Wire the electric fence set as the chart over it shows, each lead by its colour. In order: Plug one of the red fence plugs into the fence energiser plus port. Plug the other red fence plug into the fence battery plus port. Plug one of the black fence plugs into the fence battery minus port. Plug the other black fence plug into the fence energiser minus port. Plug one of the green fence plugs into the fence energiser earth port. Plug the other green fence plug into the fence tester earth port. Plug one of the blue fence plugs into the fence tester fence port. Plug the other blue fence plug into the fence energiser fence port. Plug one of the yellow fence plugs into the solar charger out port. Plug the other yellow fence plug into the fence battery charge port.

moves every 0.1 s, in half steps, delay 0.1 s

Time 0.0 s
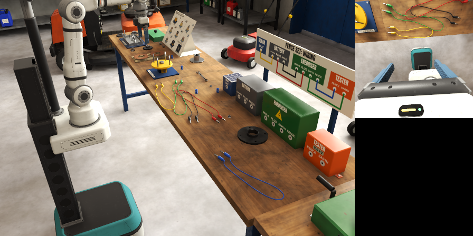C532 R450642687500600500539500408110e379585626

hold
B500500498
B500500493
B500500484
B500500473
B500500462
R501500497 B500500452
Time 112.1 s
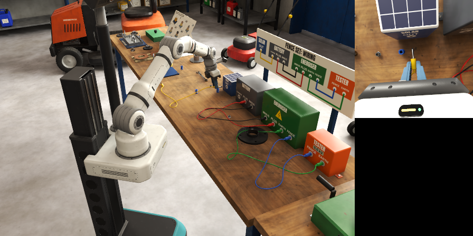C532 R552723696521597509538500407012e490631619

R510502505
hold
hold
hold
R508502504
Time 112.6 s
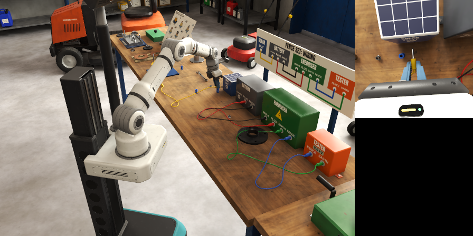C532 R554723696520598509538500407012e492634620

R515504507
R520506508
R520504508
R517504507502500495500
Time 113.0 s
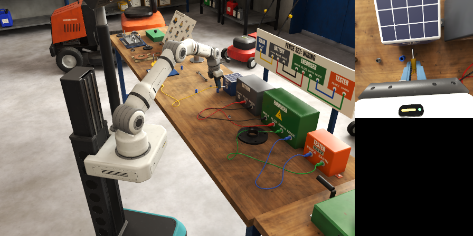C532 R557724698520598509538500407012e493637621

R517506507503500490500
R515506506507500483500
R517510507509500478500
R513510506509500478500
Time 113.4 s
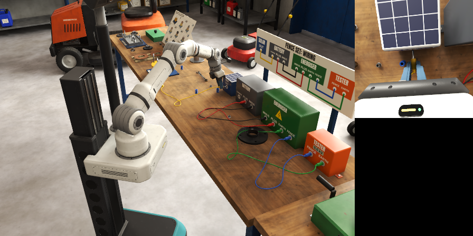C532 R560725699526596511538500407012e494638622

R515504506508500480500
R522502509506500487500
R527500512
R529500511
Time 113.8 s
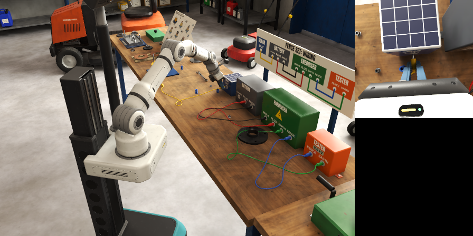C532 R563727700538591516538500407012e492636621

R532502512
R522502509
hold
hold
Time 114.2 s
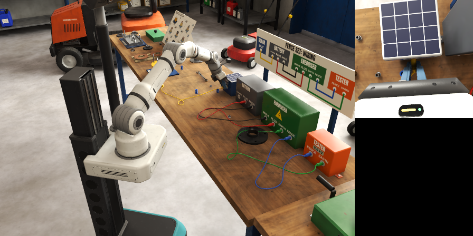C532 R566727701538591516538500407012e494639622

R505500502
R497500499
R495500498
hold
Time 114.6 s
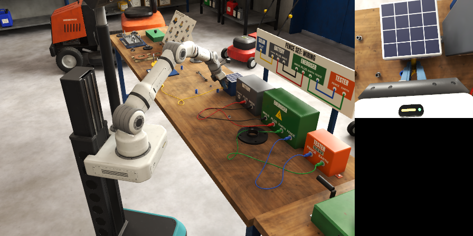C532 R566727701539591517538501407012e493638622

hold
R495500498498500501510
R495500498498500501509
hold
hold
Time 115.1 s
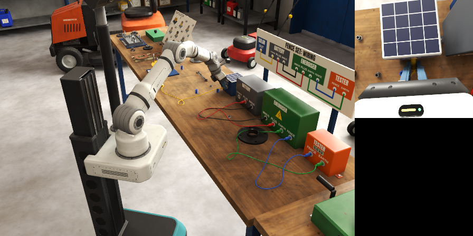C532 R565727701539590516538500407019e493637622

R497498499500500500507
R490482497
R478462493500498500500
R457444492500490500500
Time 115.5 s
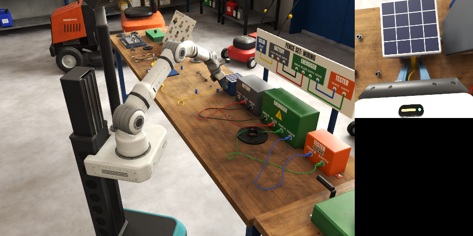C532 R564726701539590516538500407028e492636621

R435442489500478500500
R405448488500462500500
R384462489498450501500
R372476502498446501500
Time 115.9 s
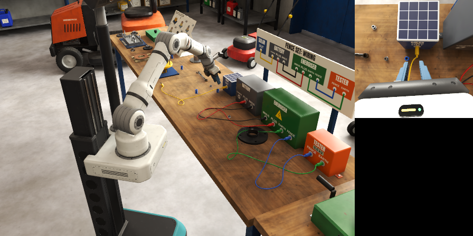C532 R552715699537590522551500414028e484622615

R367488514501444502500
R368498528501444502500
R369502538500444500500
R374508552498442501500
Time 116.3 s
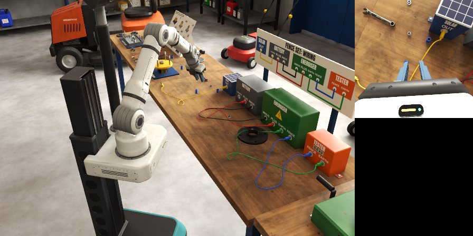C532 R525711701526590535580500441028e473611610

R376512557499442503500
R378514559501442502500
R378514559501444502500
R385514559500448500500
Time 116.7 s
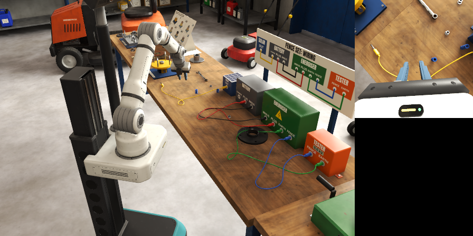C532 R499713712510590541597500477028e466611614

R396516555500452500500
R413522549501456502500
R428524544501462502500
R449530536501472502500
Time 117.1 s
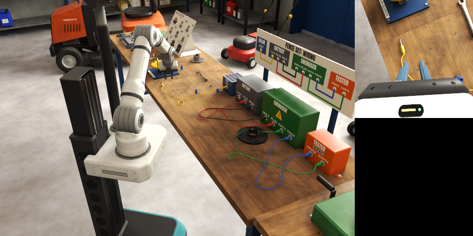C532 R478717723495591542599499512028e460616621

R466532531500480500500
R482528521
R492520513500496500500
R499510504
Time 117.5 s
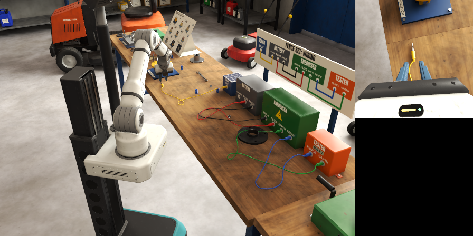C532 R469723729489591541596500527028e459623627

R501504502
hold
hold
R499512509
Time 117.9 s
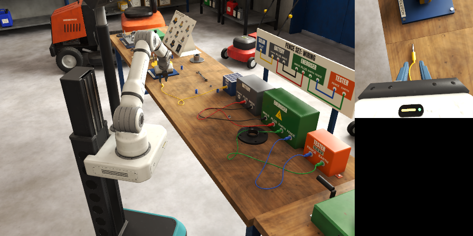C532 R469724730488591541596500528028e459624628

R497524516501500502500
R494536521
R494536521
R495532516502500499500
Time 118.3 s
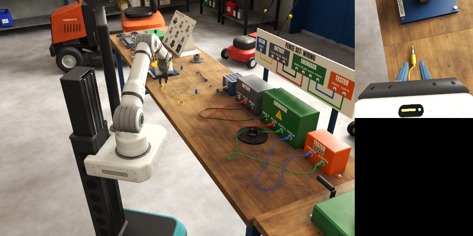C532 R468730733488591541596501528028e459628631

R496530512
R496522508
R498518505
hold
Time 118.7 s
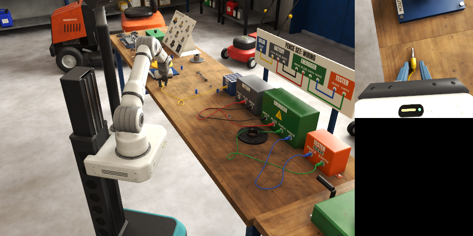C532 R468735736488590541596500528028e459633634

hold
hold
R500500500500500500472
hold
hold
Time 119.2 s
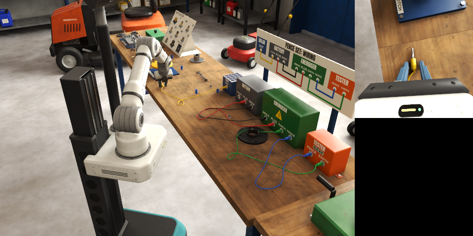C532 R468736736488590541596500528024e459634634

hold
R500500500
hold
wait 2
R500478500500502500500
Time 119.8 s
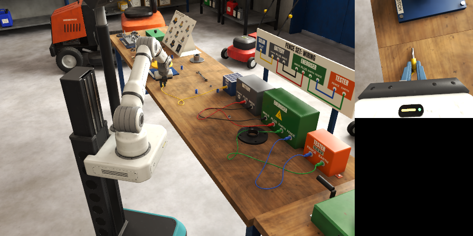C532 R468736736488590541596500528012e459634634

R503454497500506500500
R516432486500516500500
R534428469500526500500
R560438446500534500500
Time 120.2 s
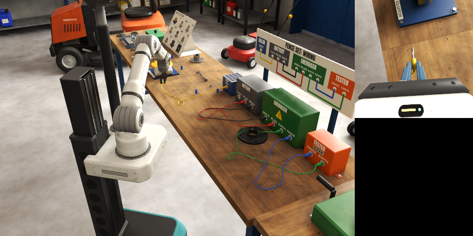C532 R469728735490590542597500523012e458629631

R582458423500540500500
R597480412500542500500
R600494409500542500500
R600500409498544501500
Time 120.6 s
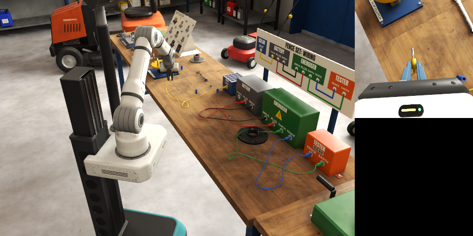C532 R484719721501590544600500496013e462616620

R599500407498544501500
R601500406497544499500
R602502408499544498500
R602502408499544498500
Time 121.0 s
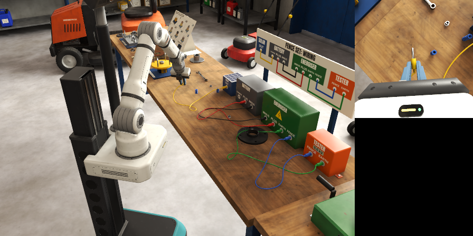C532 R505719702514590541594501466013e468609610

R601502406500544500500
R601500406500544500500
R602502408498544501500
R602502410497544499500
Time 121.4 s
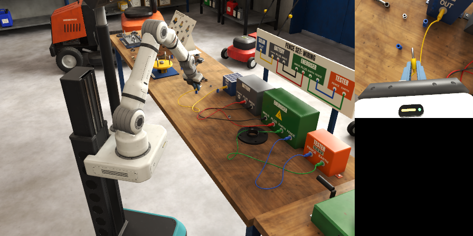C532 R526719683526590535579501438013e474605602

R602504410499544498500
R599506419499540498500
R596512435500538500500
R587524464497532499500
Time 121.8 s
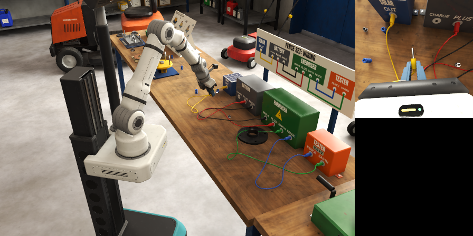C532 R546720664536590525556501417013e481605597

R575532491499526498500
R561528511499518498500
R550518517500510500500
R536508513500504500500
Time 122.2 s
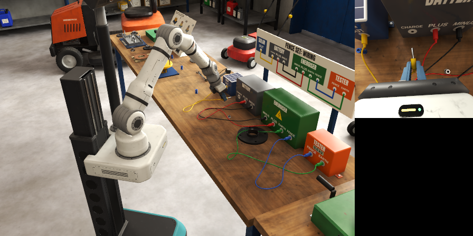C532 R562725661540590517540500408013e490612600

R525502511
R513500506
hold
hold
